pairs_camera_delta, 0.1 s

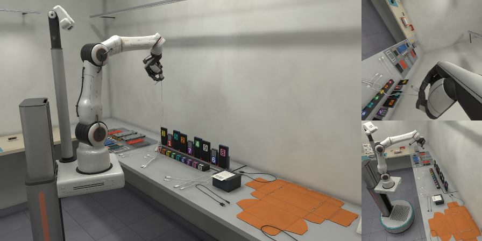R -136 -250 1840, 39 76 53, -65 -18 74, 0, tips 24 57 155, 27 75 157, 9 64 90, -14 60 80, -31 59 73. Base. Camera 1538, -1 -97 -24

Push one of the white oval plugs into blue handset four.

position x=-8 y=-3 z=+12 thumb thumb_x=+1 thumb_y=+4 thumb_z=-2 index index_x=+1 index_y=-4 index_z=-2 middle middle_x=+0 middle_y=+0 middle_z=+0 ring ring_x=+0 ring_y=+0 ring_z=+0 little little_x=+1 little_y=+0 little_z=+0
